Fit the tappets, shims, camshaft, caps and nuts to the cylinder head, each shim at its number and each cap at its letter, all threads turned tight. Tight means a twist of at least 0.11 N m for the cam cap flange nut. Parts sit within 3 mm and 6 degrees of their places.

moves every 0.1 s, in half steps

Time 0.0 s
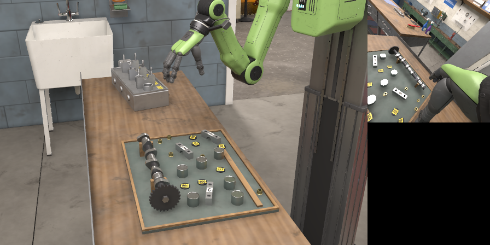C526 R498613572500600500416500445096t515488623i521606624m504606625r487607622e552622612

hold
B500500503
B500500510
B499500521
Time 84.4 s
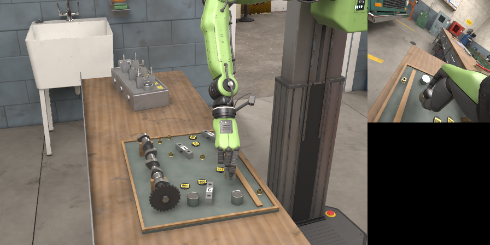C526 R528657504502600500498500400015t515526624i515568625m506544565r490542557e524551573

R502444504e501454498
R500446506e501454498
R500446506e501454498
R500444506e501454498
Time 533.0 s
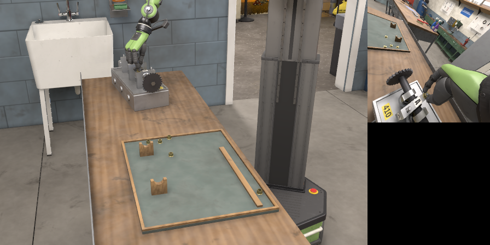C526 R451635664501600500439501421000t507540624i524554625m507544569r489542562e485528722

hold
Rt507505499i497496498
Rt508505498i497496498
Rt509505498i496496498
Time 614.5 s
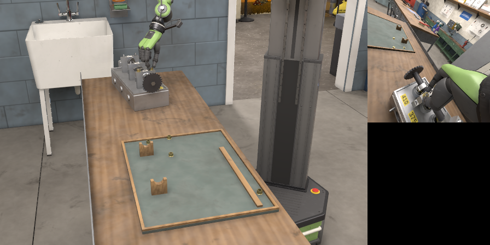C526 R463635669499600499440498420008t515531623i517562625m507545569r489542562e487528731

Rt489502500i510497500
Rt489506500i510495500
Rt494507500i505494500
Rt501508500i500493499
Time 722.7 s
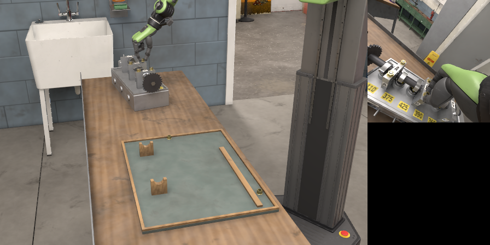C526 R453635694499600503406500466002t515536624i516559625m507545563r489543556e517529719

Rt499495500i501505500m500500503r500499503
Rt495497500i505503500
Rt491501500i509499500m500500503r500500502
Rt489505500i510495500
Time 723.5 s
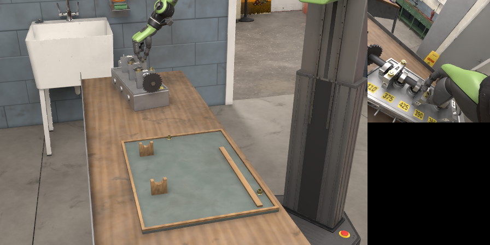C526 R453635694499600503406500466000t505538624i527556625m507545567r489542561e517529719

Rt508506500i496495499
Rm500500501
Rt508505499i497496498r500500501
Rt508506498i497495498
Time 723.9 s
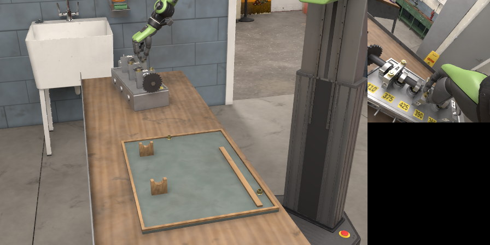C526 R453635694499600503406500466000t507538625i523556626m507544569r489542561e517529719

Rt508506498i496495498
Rt509507497i496494497
Ri496494497
Rt508508497
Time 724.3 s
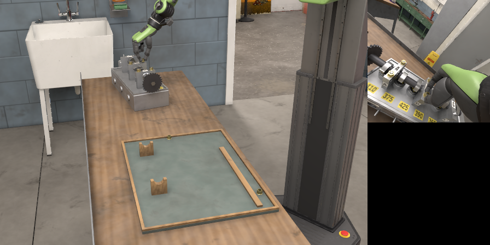C526 R453635694499600503406500466000t512536624i518559625m507545569r489542562e517529719

hold
Rt503499500i499501500
Rt502496500i499504500
Rt502496500i499504500m500500501
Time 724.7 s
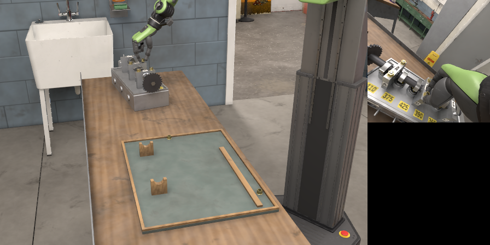C526 R453635694499600503406500466004t516534624i516561626m507545569r489542562e517529719

Rt497497500i502503500
Rt492500500i507500500
Rt488503500i510497500
Rt490506500i510495500
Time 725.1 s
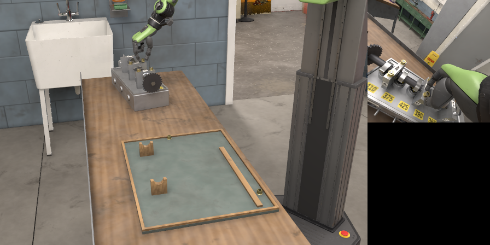C526 R453635694499600503406500466006t509533625i522562626m507545570r489542562e517529719

Rt495507499i504494499
Rt502508499i499492498
Rt507509499i496490498
Rt508506500i496493499
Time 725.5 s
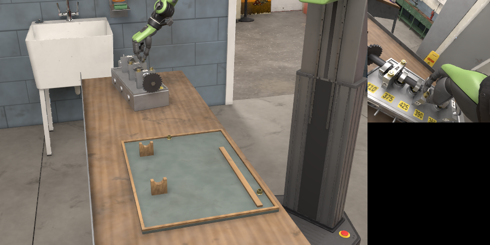C526 R453635694499600503406500466000t505539624i525555624m507545570r489542562e517529719

hold
Rt508505499i497496498
Ri497495497
Rt509505498i496495498
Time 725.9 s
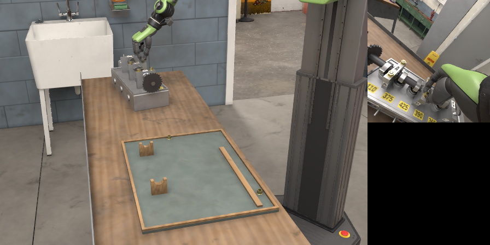C526 R453635694499600503406500466000t507538625i523556625m507545570r489542562e517529719

Rt509506498i496495498
Rt509507497i496494497
Ri497493497
Rt507508497
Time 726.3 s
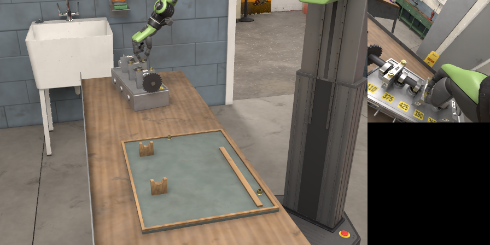C526 R453635694499600503406500466001t512536624i517559625m507545570r489542562e517529719

Rt504500500i498500500
Rt504497500i499503500
Rt503496500i499504500
Rt500496500i501503500
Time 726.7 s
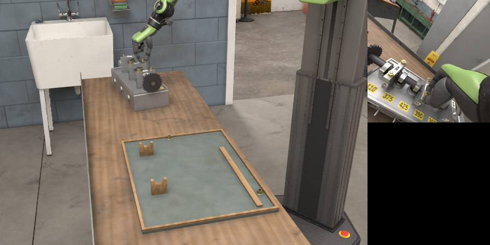C526 R453635694499600503406500466005t516534624i516562625m507545570r489542562e517529719

Rt494498500i505501500
Rt489502500i509498500
Rt488505500i511495500
Rt493507500i507494500
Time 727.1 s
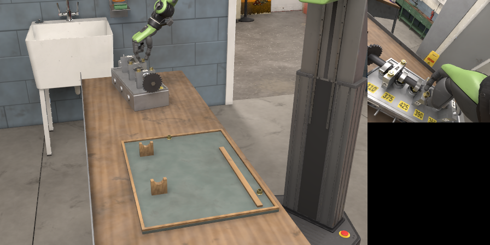C526 R453635694499600503406500466005t507533625i524561626m507545570r489542562e517529719

Rt500508499i501493499
Rt506509499i496491498
Rt507509498i495491497
Rt507505499i496495498
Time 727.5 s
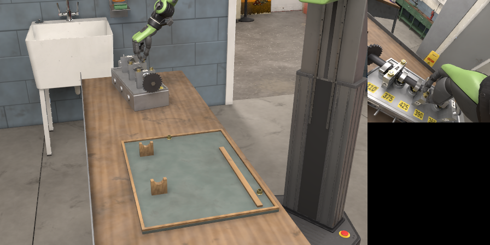C526 R453635694499600503406500466000t506539624i525555625m507545570r489542562e517529719

Rt507505499
Rt508505499i497496498
Rt508506498i497495498
Rt509506498i496495498
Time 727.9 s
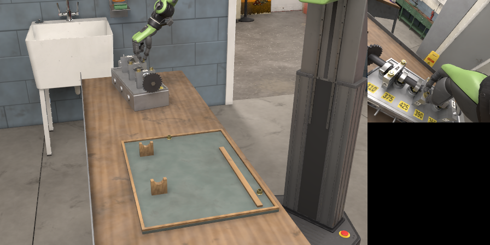C526 R453635694499600503406500466000t508538624i522556625m507545570r489542562e517529719

Rt509507498i496494498
Ri496493497
Rt507508497
Rt506509497
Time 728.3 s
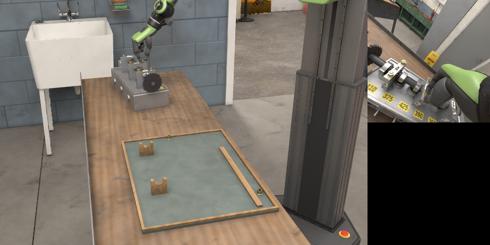C526 R453635694499600503406500466001t513536625i517559626m507545570r489542562e517529719

Rt503499500i499501500
Rt502496500i499504500
Rt501496500i500504500
Rt496497500i503503500
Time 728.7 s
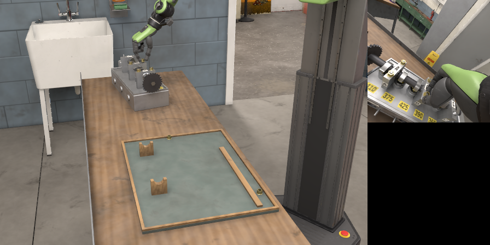C526 R453635694499600503406500466006t516533625i515562625m507545570r489542562e517529719

Rt491500500i508500500
Rt488504500i511496500
Rt491506499i509494499
Rt497507499i503493499
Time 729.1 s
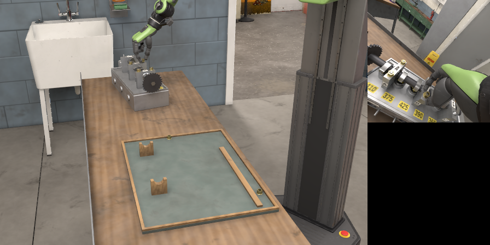C526 R453635694499600503406500466003t505535625i526560625m507545570r489542562e517529719

Rt504508499i498492499
Rt507509499i495491498
Rt508506500i496494499
hold
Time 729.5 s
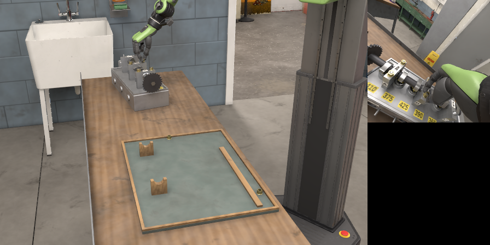C526 R453635694499600503406500466000t506540624i524555625m507545570r489542562e517529719

Rt507505499i497495498
Rt508505498
Rt508506498i496495497
Rt509506497i496494497
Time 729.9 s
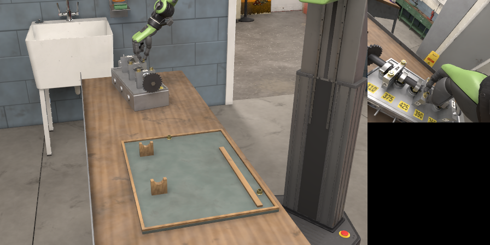C526 R453635694499600503406500466000t508538624i521557626m507545570r489542562e517529719

Rt509507497i496494497
hold
Rt507509498
Rt504500500i499500500
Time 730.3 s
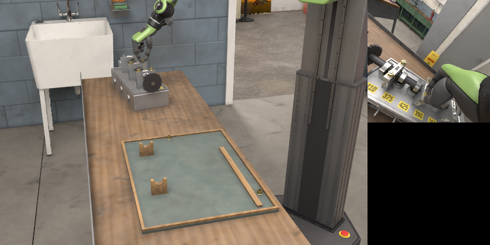C526 R453635694499600503406500466001t514536624i517559625m507545570r489542562e517529719

Rt503497500i498503500
Rt502495500i498504500
Rt498496500i501503500
Rt493499500i506501500
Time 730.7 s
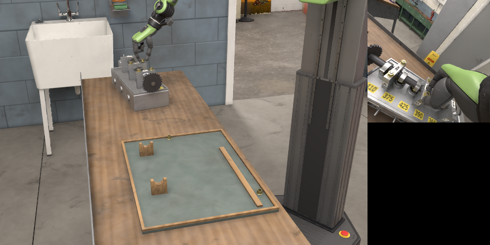C526 R453635694499600503406500466007t516532624i515563625m507545570r489542562e517529719

Rt489503500i510497500
Rt489506500i511495500
Rt494507500i506494500
Rt501508499i500493498
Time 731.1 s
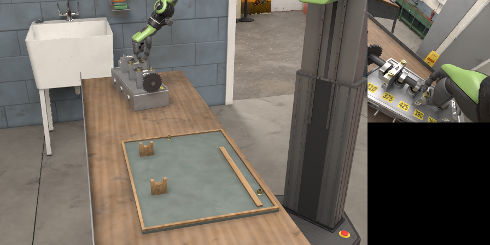C526 R453635694499600503406500466001t504536625i527559626m507545570r489542562e517529719

Rt506509499i495491498
Rt507508499i495491498
Rt508505499i497495499
hold
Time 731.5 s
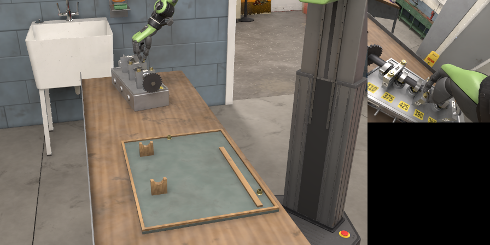C526 R453635694499600503406500466000t506539624i524555626m507545570r489542562e517529719

Rt508505499i497496498
Rt508506498i496495497
Rt509506498i496495497
Rt509507497i496494497
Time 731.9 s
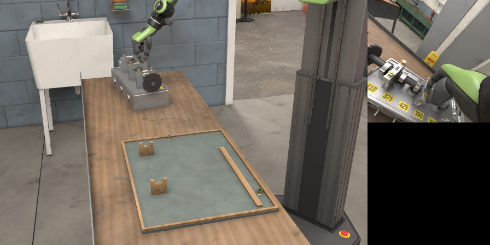C526 R453635694499600503406500466000t508538625i521557625m507545570r489542562e517529719

Rt509508497i497493497
hold
Ri499492498
Rt503498500i499502500
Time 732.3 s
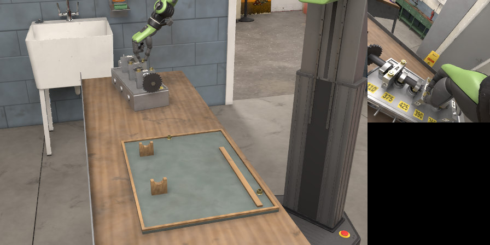C526 R453635694499600503406500466001t514536624i516559625m507545570r489542562e517529719

Rt503495500i499504500
Rt500495500
Rt495497500i504502500
Rt490502500i509499500
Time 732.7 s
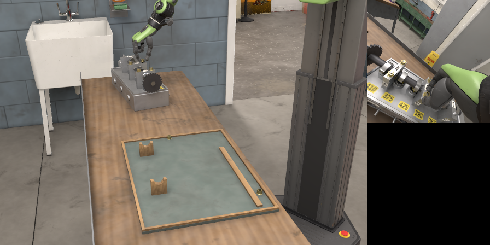C526 R453635694499600503406500466008t515531624i516563625m507545570r489542562e517529719

Rt488505500i511496500
Rt492507500i508494500
Rt498507499i502493499
Rt505509499i497492498
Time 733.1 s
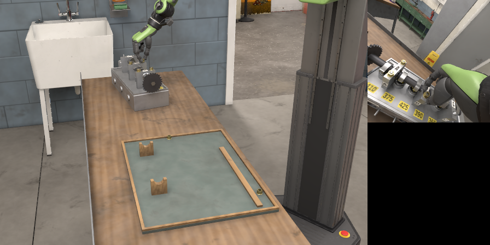C526 R453635694499600503406500466000t504537624i527557625m507545570r489542562e517529719

Rt507509499i495491498
Rt508505500i497495499
Ri497495498
Rt508505499
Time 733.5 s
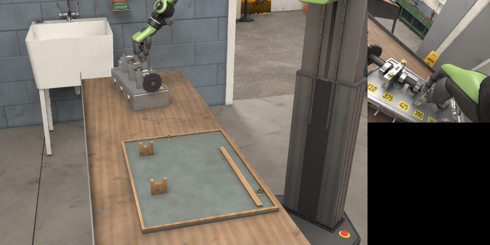C526 R453635694499600503406500466000t507539625i524555625m507545570r489542562e517529719

Rt508505498i496495498
Rt509506498i496495498
Rt509506497i496495497
Rt509507497i497493497
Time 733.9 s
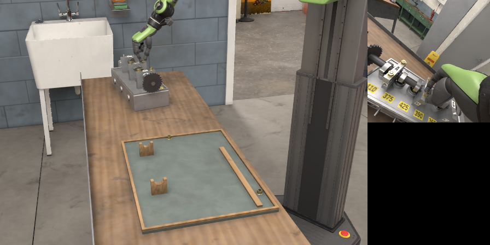C526 R453635694499600503406500466000t510537625i519558626m507545570r489542562e517529719

Rt508508497i498493497
hold
R503498500t503499500i498501500
Rt503496500i499504500
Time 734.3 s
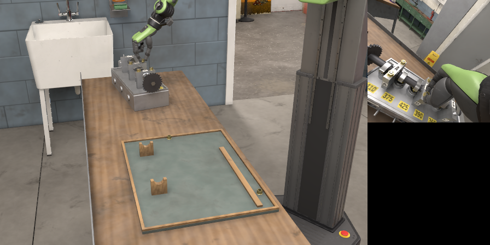C526 R453635694499600503406500466001t514536624i517559625m507545570r489542562e517529719

Rt502495500i499504500
Rt497497500i502502500
Rt492500500i507500500
Rt488504500i510496500
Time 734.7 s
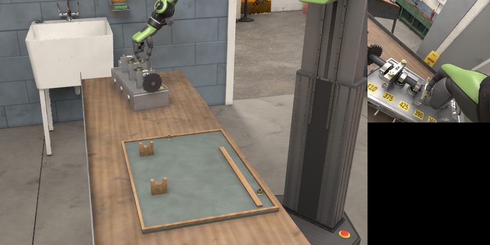C526 R454635694499600503406500466007t513532624i518563626m507545570r489542562e517529719

Rt489506500i510495500
Rt495507500i504494500
Rt503508499i499492498
Rt507509499i495491498
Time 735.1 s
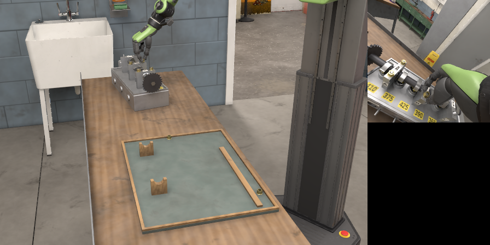C526 R453635694499600503406500466000t504539624i526556625m507545570r489542562e517529719

Rt508506499
hold
Rt507505499i497495498
Rt508505499
